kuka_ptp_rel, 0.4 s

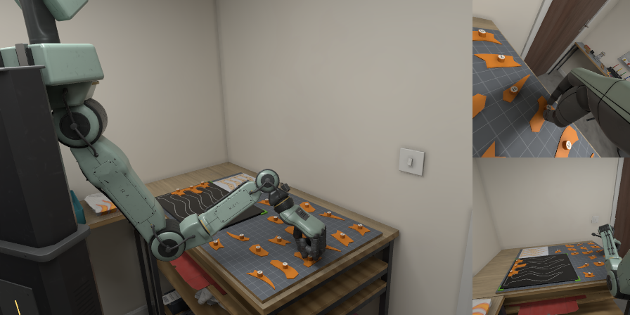R joints 55 19 101 -27 -91 39, 354 -525 35, 0 -3 -100, -20 -98 3, 4, tips 19 39 148, 21 71 150, 8 53 89, -13 48 79. Torso joints 620. Base. Camera -531 -688 628, 88 38 -29, 38 -92 -7

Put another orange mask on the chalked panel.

PTP_REL {A1 -0.30, A2 0.97, A3 2.75, A4 0.00, A5 -3.23, A6 -1.84}
GRIP(0.0)
SET_thumb({thumb_x -0.2, thumb_y 0.8, thumb_z -0.3})
SET_index({index_x 0.2, index_y -1.6, index_z -0.3})
SET_middle({middle_x 0.1, middle_y 0.2, middle_z -5.0})
SET_ring({ring_x 0.0, ring_y 0.6, ring_z -4.5})
